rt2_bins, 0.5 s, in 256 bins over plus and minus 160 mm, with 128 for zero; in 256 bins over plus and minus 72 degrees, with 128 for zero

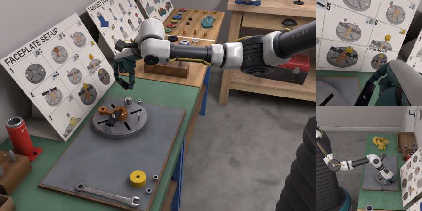R 474 -614 108, 13 7 -99, 52 -85 0, 45, tips 16 4 124, 15 84 126, 6 45 63, -10 41 57, -22 41 51. Base. Camera 520 268 633, -15 -80 -58, -98 19 0

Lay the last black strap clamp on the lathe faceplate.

0 127 155 130 128 128 79 175 127 127 128 128 128 128 128 128 128 128 129 127 128 128 128 128 128 128
